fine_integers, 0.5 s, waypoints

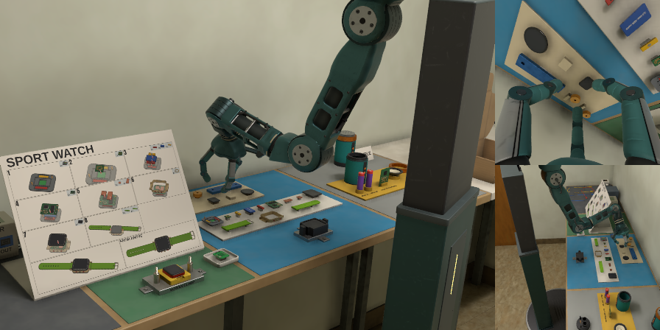R 511 -64 69, 25 -4 -97, 7 100 -2, 55, tips 0 -36 153, 31 18 153, -31 18 152. Base. Camera -474 1323 694, 51 -80 -32, -83 -55 5
51128,-6393,6864,1037,28864,-386,5495,0,-3629,15264,3094,1786,15270,-3059,1766,15189,0,0,0

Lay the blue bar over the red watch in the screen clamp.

56026,-14496,5365,-3797,31177,-75,5549,0,-3614,15264,3059,1808,15231,-3072,1816,15197,0,0,-1
